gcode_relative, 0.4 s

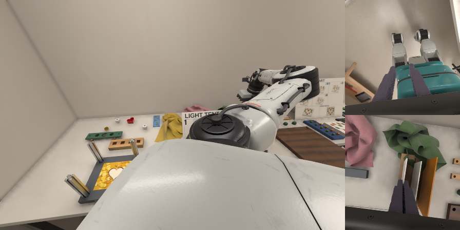R -173 -808 118, 6 -16 -98, -94 -35 0, 2. L 259 94 278, -34 0 -94, 0 -100 0, 34. Base. Head -75 35. Camera 93 -86 541, 21 -79 -57, -97 -26 0

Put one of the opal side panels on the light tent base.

T1 G91 G1 X30.1 Y-0.9 Z58.7 A0.2 B0.2 C9.4 S0.0
